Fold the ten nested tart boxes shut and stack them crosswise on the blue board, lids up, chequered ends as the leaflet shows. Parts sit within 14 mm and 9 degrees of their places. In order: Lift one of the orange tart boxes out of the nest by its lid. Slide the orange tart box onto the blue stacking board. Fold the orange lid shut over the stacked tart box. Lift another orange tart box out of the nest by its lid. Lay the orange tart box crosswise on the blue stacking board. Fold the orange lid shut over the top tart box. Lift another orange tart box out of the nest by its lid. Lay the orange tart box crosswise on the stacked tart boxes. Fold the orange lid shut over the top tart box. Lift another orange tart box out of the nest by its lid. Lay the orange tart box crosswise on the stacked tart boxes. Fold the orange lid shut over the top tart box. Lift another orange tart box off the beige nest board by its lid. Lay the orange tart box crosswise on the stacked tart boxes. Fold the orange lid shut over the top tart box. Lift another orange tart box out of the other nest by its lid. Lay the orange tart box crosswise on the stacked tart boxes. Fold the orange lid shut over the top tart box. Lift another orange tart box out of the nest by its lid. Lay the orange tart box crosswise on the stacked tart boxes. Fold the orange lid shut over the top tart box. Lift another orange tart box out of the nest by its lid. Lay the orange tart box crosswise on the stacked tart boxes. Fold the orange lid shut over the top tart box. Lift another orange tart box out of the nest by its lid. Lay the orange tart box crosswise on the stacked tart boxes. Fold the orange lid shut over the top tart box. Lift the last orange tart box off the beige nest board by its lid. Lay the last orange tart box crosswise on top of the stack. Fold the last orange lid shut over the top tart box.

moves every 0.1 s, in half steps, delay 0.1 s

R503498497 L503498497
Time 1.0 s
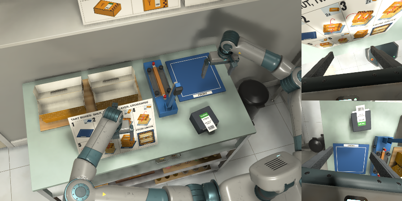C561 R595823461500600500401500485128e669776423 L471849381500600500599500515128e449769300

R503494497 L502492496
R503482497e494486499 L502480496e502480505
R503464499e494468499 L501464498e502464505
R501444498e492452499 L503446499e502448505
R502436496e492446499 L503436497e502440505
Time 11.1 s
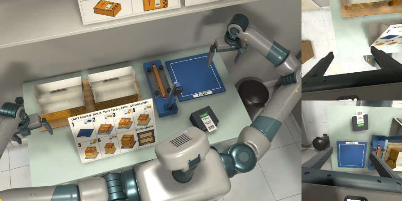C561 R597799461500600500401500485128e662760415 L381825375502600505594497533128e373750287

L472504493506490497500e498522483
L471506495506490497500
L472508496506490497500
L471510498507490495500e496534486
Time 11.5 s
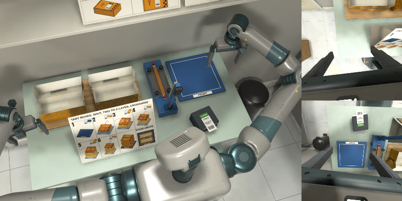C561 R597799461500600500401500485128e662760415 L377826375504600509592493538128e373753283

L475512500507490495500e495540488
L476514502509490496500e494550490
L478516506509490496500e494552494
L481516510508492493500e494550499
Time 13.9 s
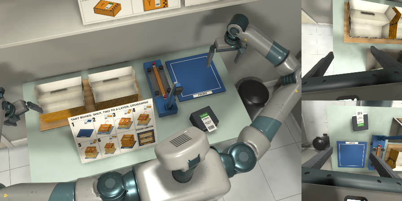C561 R597799461500600500401500485128e662761415 L366832406511595528589478541128e369778303

L498480531502502505500e500492537
L498478529502502505500e499488534
L497478526502502505500e499486534
L496478523502502505500e500488528
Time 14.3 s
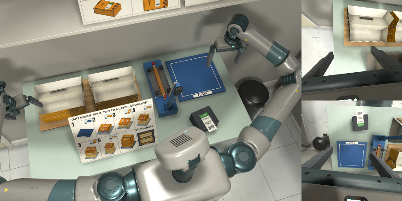C561 R597799461500600500401500485128e662761415 L365829411508595529590480539128e369776308

L498480520502502505500e501490523
L497482517502502505500e500490521
Re496498502 L498484512e502490517
L497488510e502490513
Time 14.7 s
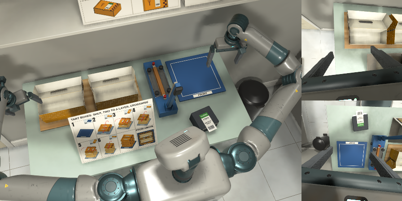C561 R597799461500600500401500485128e662760415 L364826415506595530591482538128e369774311

L499490506501500503500
hold
hold
L503496499
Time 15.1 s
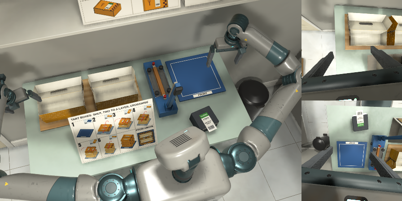C561 R597799461500600500401500485128e662760415 L364825416505595530591483538128e369773312

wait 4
L504496498
L505496496
hold
L502496497
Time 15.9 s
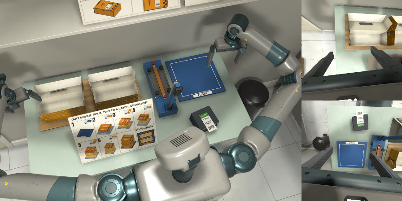C561 R597799461500600500401500485128e662760415 L364825416505595530591484538128e369773312

hold
hold
L497510514500500500460
L493524533500500500460
L486546561500500500460
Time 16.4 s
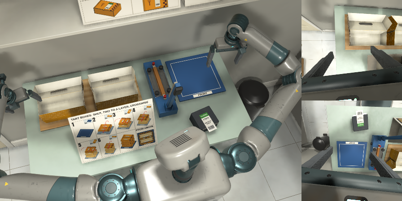C561 R597799461500600500401500485128e662760415 L364826417505595530591483538110e369773314

L480560580502500501460
L476570595502500501460
L473574600502500501466
L473576600
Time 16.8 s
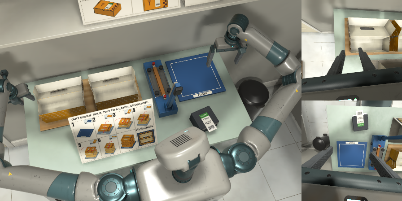C561 R597799461500600500401500485128e662760415 L360835430505595530591483538031e371777328

L475572596
L480562580e535522605
L485546563
L490528538
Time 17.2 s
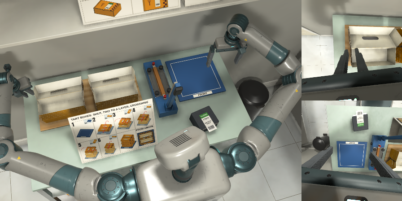C561 R597799461500600500401500485128e662760415 L356847445506595530591483538022e376781344

L495512518
hold
hold
hold
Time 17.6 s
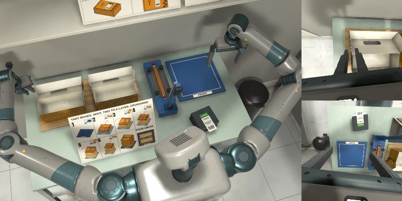C561 R597799461500600500401500485128e663760415 L355850449505595530591483538022e378782347

hold
L500516509
L499532518499502502500
L500548525
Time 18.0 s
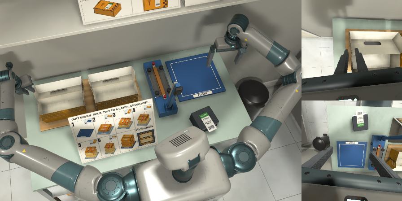C561 R597799461500600500401500485128e663760415 L355852450505595530591483538022e379783348

L500552528
L501546523
L503536515500500500500
L503520506
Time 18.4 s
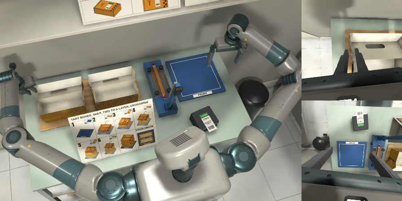C561 R597799461500600500401500485128e662760415 L355860454505595530591484537022e382787354

hold
L501502498
hold
L501498498500500500478
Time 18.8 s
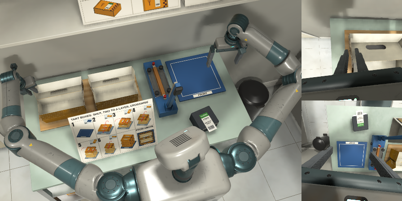C561 R597799461500600500401500485128e663760415 L355861455505595530591484537022e382787355

hold
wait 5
L504496498501500498500
L504496498502500497500
L501494498503500495500
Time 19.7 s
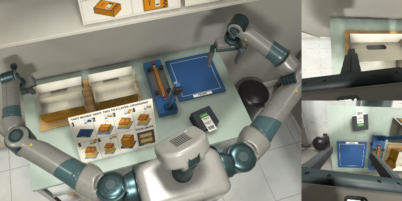C561 R597799461500600500401500485128e663760415 L355861455505595530591483537000e382788355

L499490497502500492500
L499488497502500492500
L502486497502500492500
L502488497502500492500
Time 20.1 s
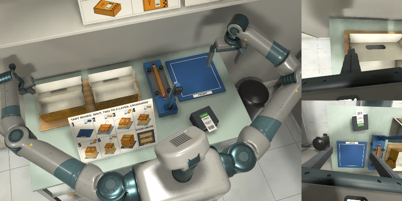C561 R597799461500600500401500485128e663760415 L354861455508595531591480537000e383788356

hold
hold
hold
hold
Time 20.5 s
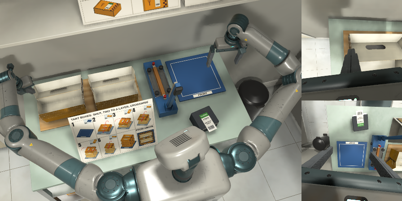C561 R597799461500600500401500485128e663760415 L354860455511594531590478536000e383788356

hold
hold
hold
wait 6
L502496497499500497500
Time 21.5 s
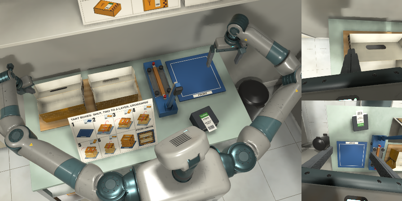C561 R597799461500600500401500485128e663760415 L354860455511594531590477536000e383788356

hold
hold
hold
hold
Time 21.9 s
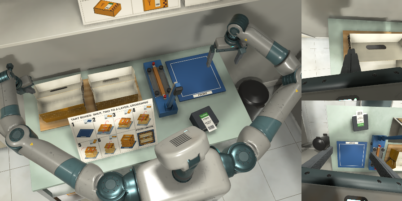C561 R597799461500600500401500485128e663760415 L354860455512594531590477537000e383788357

L503496495
L505492496499500506500
L506488497498500512500
L505488498498500512500
L505492498499500511500
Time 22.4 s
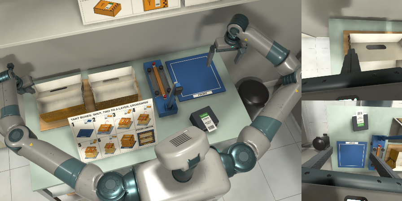C561 R597799461500600500401500485128e663760415 L354859455508595530591481537000e382787355

L504496498498500508500
L504498498499500506500
L502498497499500506500
L502496497499500506500
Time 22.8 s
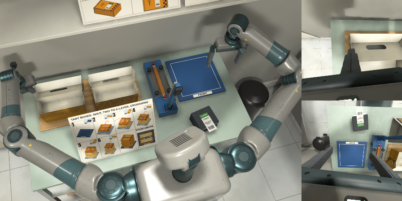C561 R597799461500600500401500485128e663760415 L355859455503596529592485537000e382786355

L502496497499500506500
L501494498
L501488498501500498500
L501478498502500492500
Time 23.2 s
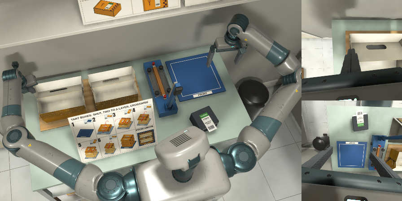C561 R597799461500600500401500485128e663760415 L355858455501596529592488537000e382786354

L504462498501500489500
L505448498503500490500
L510450499501500494500
L510460499
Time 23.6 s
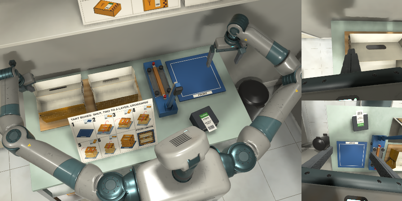C561 R597799461500600500401500485128e663760415 L355853455505595530591483537000e381784354

L509474500
Le506490513
hold
hold
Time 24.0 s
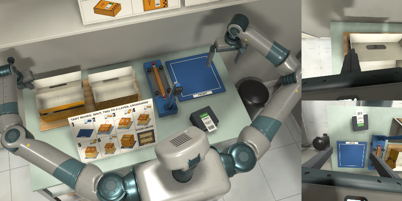C561 R597799461500600500401500485128e663760415 L356849455506595530591483537000e381782355

hold
hold
R480502495501506503460 L506476494
R453506494502512504460e477486517 L512452491501498498500
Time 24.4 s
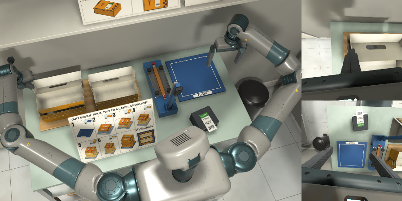C561 R596799461500600500401500486123e663760415 L356849455506595530591483537000e381781354

R417512492502522505460e460484530 L539428483500492496500
R390516488502530508460e445482540 L568416477500484496500
R373520485501534510460e434486548 L596418476498480495500
R366520486501536510481e424494553 L615426480498478496500
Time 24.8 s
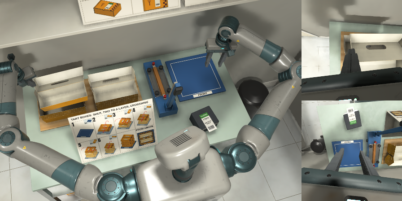C561 R581801460497600502400497500044e655757420 L365837453505595530588481543000e378777348

R363520487500538509500e413494556 L629438488499480497500
R362520488501538507500 L635448494499480497500
R362518488501538507500 L639456498498480499500e508476518
R361516486501538507500 L640460501498480499500e514476528
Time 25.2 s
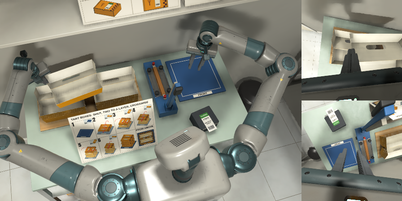C561 R558805458494600503402493521034e641756429 L385828452502595530582481553000e377773346

R361516486501538507500 L641464502500482500500e518476538
R363518487501540507500 L640468504500482500500e523482548
R362516488502540505500 L640470504500482500500e532480562
R362516488502540505500 L642470505499482502500e538476567
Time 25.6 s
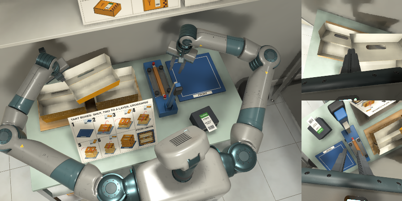C561 R536808456491600504410490542034e624754436 L407823453498595530576482562000e380769352

R362516488502538505500 L642470505499482502500
R365514488503538506500 L640470504499482502500
R367514487504538505500 L638470505500482500500
R372514487504536505500 L635472505500482500500
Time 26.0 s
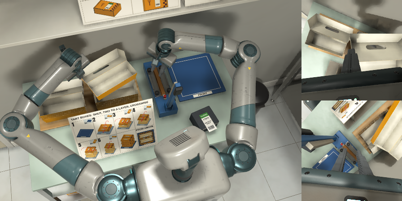C561 R513811455491599507421488560034e604754440 L430819454494595530569483570000e387765364

R389512490502532504500 L615476503500484500500
R413510492502524504500 L591480501500488500500
R448504494 L557486500e532486537
hold
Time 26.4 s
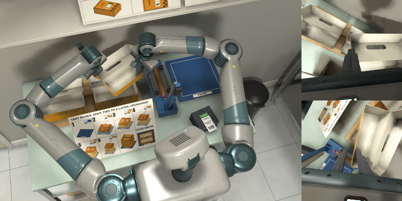C561 R497813454491599510431487571034e588753440 L445816455491595529564483575000e394762373

R493498496502504501500 L515496497
L506498497500500500500
L504498498
hold
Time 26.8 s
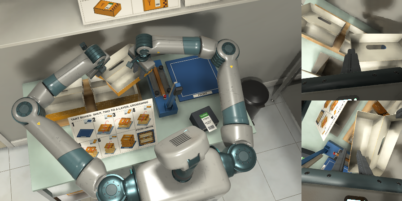C561 R496813453491599510433486573034e587753440 L447815455491595529564483575000e395761374

R503506499
R501518498 L503496499
R500534500498500499500
R497544501
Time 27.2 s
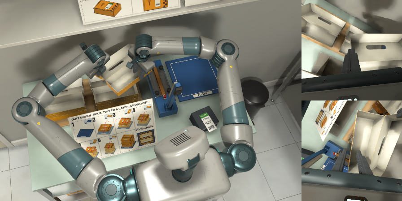C561 R496815454491599510433486573034e587755440 L447815455491595529564484575000e395761374

R497546501
R499542502
R500532500
hold
